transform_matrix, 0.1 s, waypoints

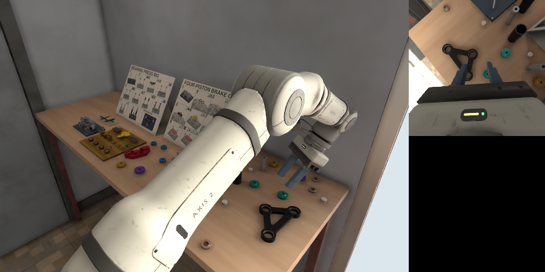R 666 -16 103, -40 36 -84, 67 74 -1, 45. Base. Camera 46 -217 571, 68 56 -47, 63 -78 -1
matrix: -0.623 0.670 -0.404 0.666 0.567 0.743 0.356 -0.016 0.538 -0.008 -0.843 0.103; gripper: 0.045
base: 0.000 0.000 0.000

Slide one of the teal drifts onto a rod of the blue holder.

matrix: -0.504 0.783 -0.365 0.695 0.638 0.622 0.454 -0.007 0.582 -0.004 -0.813 0.063
